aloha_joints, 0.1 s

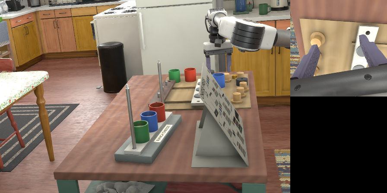R joints -49 102 80 126 74 91 -5, 603 -101 1035, 0 1 -100, 96 28 0, 71. Torso joints 679. Base. Camera 530 1575 1501, 22 -92 -31, -98 -20 -10
[-0.858, 1.787, 1.391, 2.199, 1.293, 1.593, -0.081, 0.65, 0.679, 0.000, 0.000, 0.000]

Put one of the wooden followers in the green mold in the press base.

[-0.758, 1.767, 1.460, 2.317, 1.353, 1.525, -0.194, 0.65, 0.679, 0.000, 0.000, 0.000]
